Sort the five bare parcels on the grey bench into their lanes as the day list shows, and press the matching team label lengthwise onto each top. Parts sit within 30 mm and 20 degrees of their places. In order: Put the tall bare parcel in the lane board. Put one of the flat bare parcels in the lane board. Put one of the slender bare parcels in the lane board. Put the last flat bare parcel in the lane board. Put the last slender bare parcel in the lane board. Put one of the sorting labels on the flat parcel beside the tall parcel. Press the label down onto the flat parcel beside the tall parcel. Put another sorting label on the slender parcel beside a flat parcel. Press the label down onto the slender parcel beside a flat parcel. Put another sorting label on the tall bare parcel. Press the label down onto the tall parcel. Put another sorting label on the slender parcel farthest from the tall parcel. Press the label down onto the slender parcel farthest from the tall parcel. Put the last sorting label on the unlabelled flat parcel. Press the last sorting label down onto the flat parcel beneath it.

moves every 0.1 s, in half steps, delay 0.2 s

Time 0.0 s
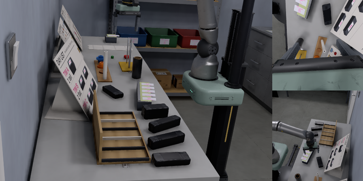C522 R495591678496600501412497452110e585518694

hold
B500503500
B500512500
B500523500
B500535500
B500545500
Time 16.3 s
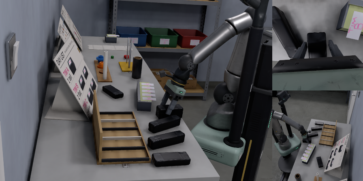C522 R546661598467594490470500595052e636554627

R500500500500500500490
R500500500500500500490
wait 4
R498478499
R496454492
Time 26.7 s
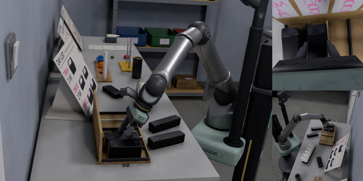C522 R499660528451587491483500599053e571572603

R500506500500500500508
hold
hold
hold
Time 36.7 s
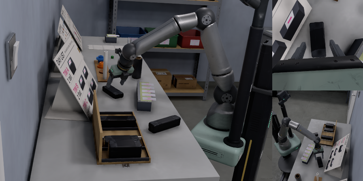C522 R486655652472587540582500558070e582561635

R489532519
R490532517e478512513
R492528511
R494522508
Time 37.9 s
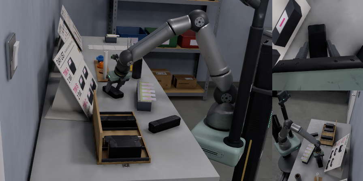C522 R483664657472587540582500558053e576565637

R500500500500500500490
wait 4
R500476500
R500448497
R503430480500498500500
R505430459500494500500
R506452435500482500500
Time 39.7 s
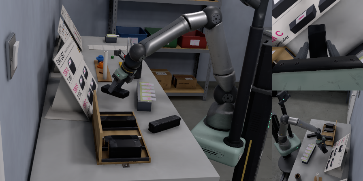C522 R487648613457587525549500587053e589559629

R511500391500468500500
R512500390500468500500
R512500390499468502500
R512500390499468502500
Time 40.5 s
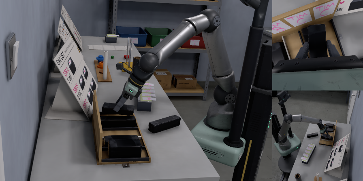C522 R493648564450587501502500600053e583562620

R509510427500474500500e471514489
R506524452499484502500
R504534471
R502524487
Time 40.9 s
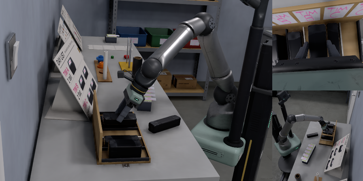C522 R495651548451587492483500599053e577565616

hold
hold
hold
R500514503
R500526503
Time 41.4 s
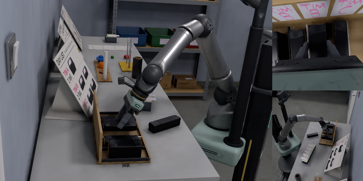C522 R496654546451587491483500599053e576566615

R500528500
R500524500
R500520500501500498500
R500512500501500498510
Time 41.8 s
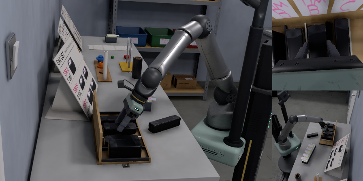C522 R496659546451587491483500599053e574567614

R500504500500500500508
R500502500
hold
hold
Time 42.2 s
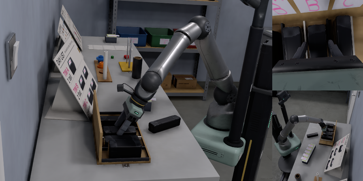C522 R496662546452587492483500599061e574568613

hold
R512480504
R527462510
R549454521500496500500
R565462533501490498500
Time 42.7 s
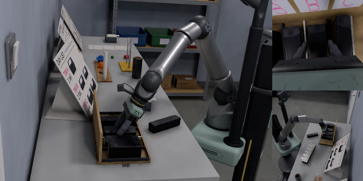C522 R497659547452587492483500599061e577565615

R576474541501482498500
R581488545501474498494
R586496549501472498500
R589500551502474497500
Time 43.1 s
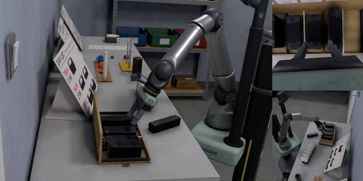C522 R512652554453587487473500596061e595557623

R588502553501476496500
R588502553501476496500
R586500551501476498500
R582500548501478498500
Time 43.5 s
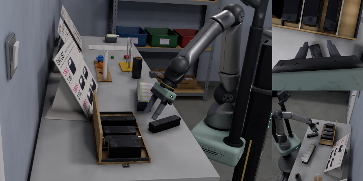C522 R532652566458588479455500589055e622553625

R566500539500482497500
R544500525500488497500
R523500512
R506500505501498498500
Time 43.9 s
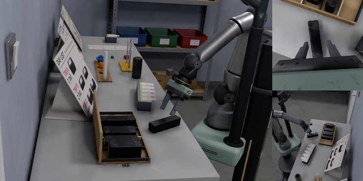C522 R547652576462588473442500581055e640555628

R500502500
hold
R498502499
R490512490500498500500
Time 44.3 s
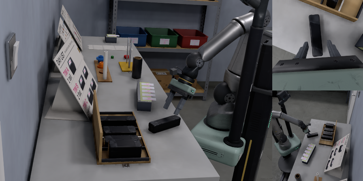C522 R549652576463589473440500580055e641555629

R481524479
R475538474500498500500
R475546477
R482540484
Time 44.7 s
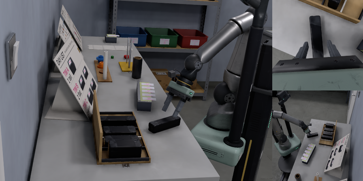C522 R546656573463589472440500580055e631553627

R489526492500500500500
R495512496
hold
hold
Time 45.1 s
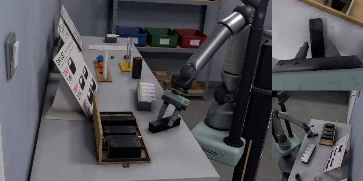C522 R543663570464589472439500579055e621553626

R500500500500500500460
R500500500500500500460
R500500500500500500461
hold
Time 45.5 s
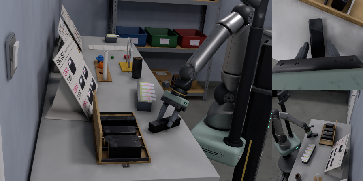C522 R543663570463589472439500579039e622553626

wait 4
R499480502
R494458501
R479440505
R458434509500502500500
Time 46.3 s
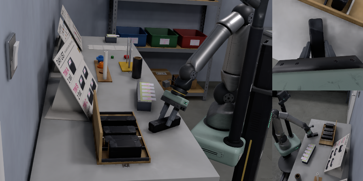C522 R542660571463589472439500579038e625553626

R447450511500514500500
R439472515500526500500
R424488519500530500500
R412496522500530500500
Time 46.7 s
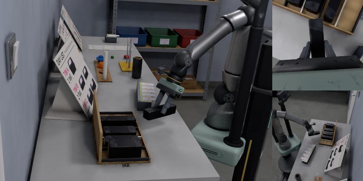C522 R533649572462589475445500584038e624553626

R407500521500530500500
R409500522499530502500
R419504519499532502500
R427506518500530503500
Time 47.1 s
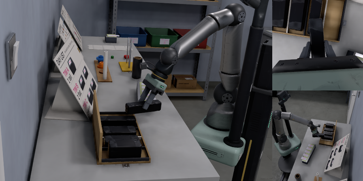C522 R514648577458589485466500594038e606554627

R428514517502518501500
R425522517
R439524512
R461520509
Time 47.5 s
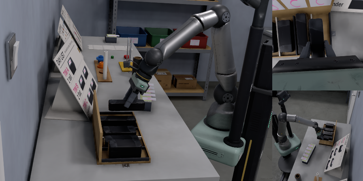C522 R497650581455589492483500599038e590558628

R483510503
R494502501
hold
hold
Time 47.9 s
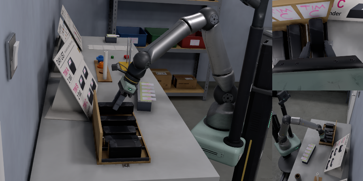C522 R489654583455589492483500598038e585560628

R503514500
R503528500
R500530500
R500524500
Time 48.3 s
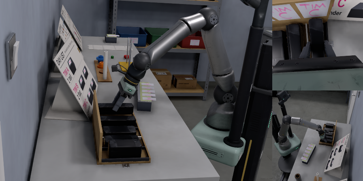C522 R489657583455589492483500598038e584561628

R500518500
R500512500500502500510
R501506498500502500508
hold
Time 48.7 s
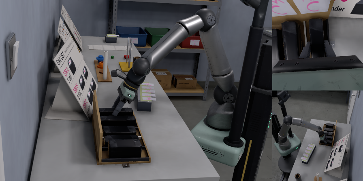C522 R489661583455589493483500599046e582562627

hold
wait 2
R510480503
R522458507
R541442518
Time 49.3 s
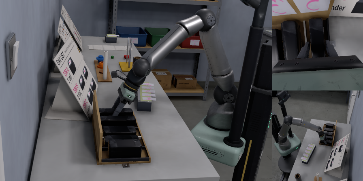C522 R490661583455589493483500599046e583561627

R556440532
R571452545499504502500
R569472551499508504500
R544488535
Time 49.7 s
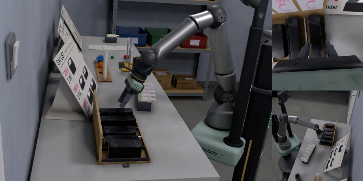C522 R500648588454589493484500599046e602555629

R514498511500502500500
hold
hold
hold
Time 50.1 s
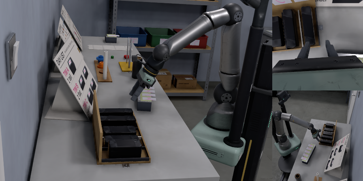C522 R508646594452588494487500599046e610554628

R515500513500502500492
R548498540499506502500e560496502
R572498561500508503500
R585498570499508504500
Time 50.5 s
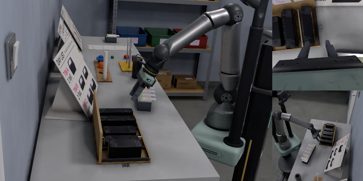C522 R510646596452588495489500599038e615553628

R582498571499510504500
R573502566500510503500
R566500559500508500500
R551500542500506500500
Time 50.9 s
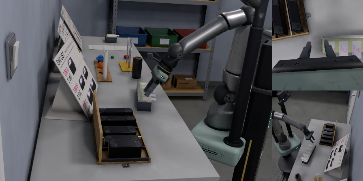C522 R527646611449586497495500600038e638554631

R531502525
R513500512e516506509
hold
hold
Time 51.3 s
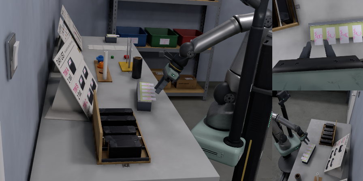C522 R537646619448586499498500600038e648557633

hold
R490516500
R478532499
R477540498
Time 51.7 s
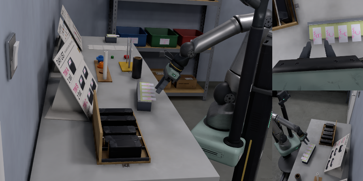C522 R537646619448586499498500600038e646556633

R483538500
R490530500
R497520500
hold
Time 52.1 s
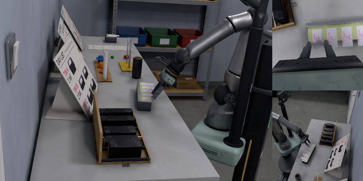C522 R532655619449586499499500600038e637554631

R500502500
R500500500500502500495
hold
R500500500500500500495
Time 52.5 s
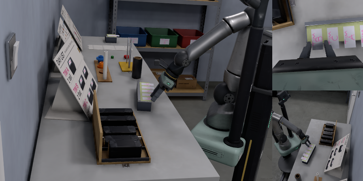C522 R532656619449586499499500600038e636554630

hold
R500500500500500500495
hold
hold
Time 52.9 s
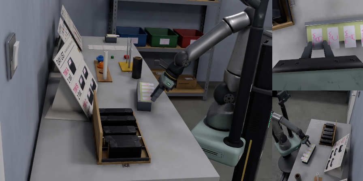C522 R532656619449586499499500600032e636554630

hold
R500490500
R500480497
R492474477
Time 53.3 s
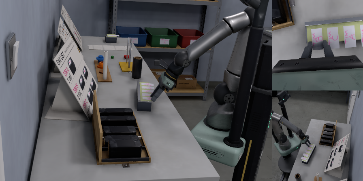C522 R532656619449586499499500600032e636554631

R484474451500498500500
R474482424501496498500
R470494406500494497500
R466500398500494497500
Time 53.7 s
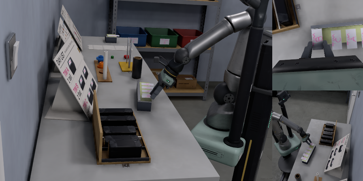C522 R530651611449586499498500600032e634554629

R466500398500494497500
R467502396500494497500
R467502396500494497500
R466500398
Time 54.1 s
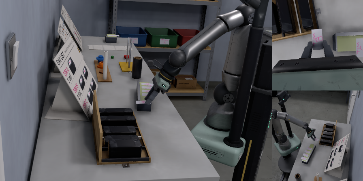C522 R522650589451587497494500600032e618553626

R466500398500496497500
R467500396500494497500
R466500398498494499500
R468500399498494499500
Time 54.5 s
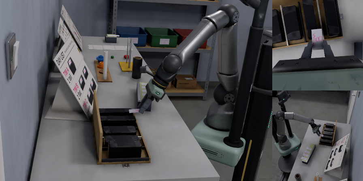C522 R515650566454589496491499600032e597557623

R468500399500494497500
R468502399500494497500
R468506405500494497500
R476512428
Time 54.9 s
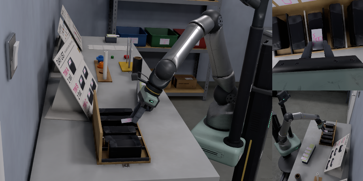C522 R508650543456590494486500599032e580564613

R485518457
R494512481
hold
R500500500
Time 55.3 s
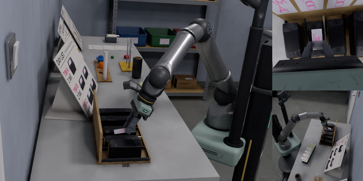C522 R504653529457590493484500599032e573570606

hold
R500502500
R501510498
R501520498
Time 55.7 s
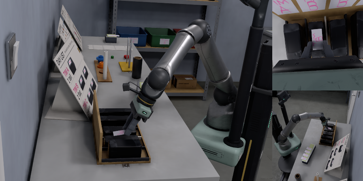C522 R503654529457590493484500599032e573570606

R500522500
R499516502
R500512500
R500510500500500500510
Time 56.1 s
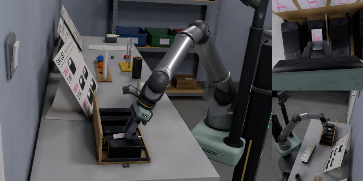C522 R504657529457590493484500599032e572571605

R500504500500500500506
hold
R500500500
hold
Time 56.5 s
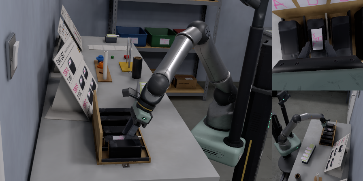C522 R503659529457590493484500599037e572571605

R496494499
R488488499500500500495
R474488498
R459494495500500500495
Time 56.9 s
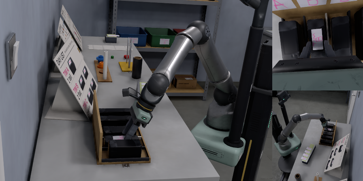C522 R503658529457590493484500599032e571572605

R458502494
R466510495500500500495
R481514496
R492516497500500500495
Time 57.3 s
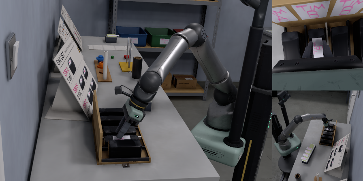C522 R495657528457590493484500599022e566576603

hold
R500506500500500500496
R500502500
R503496500
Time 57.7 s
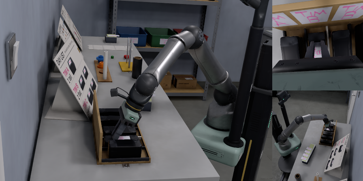C522 R493659527457590493485500599014e565576603

R518494503
R531496505
R525504503
R510512503
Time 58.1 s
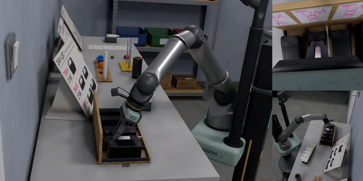C522 R496658528457590493484500599013e568574603

R502510501
hold
R500502500
R504496501
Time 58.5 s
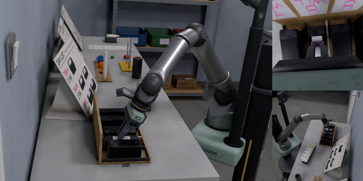C522 R498659528456590493484500599013e569574604

R518494503
R531496505
R525506503
R510512500
hold
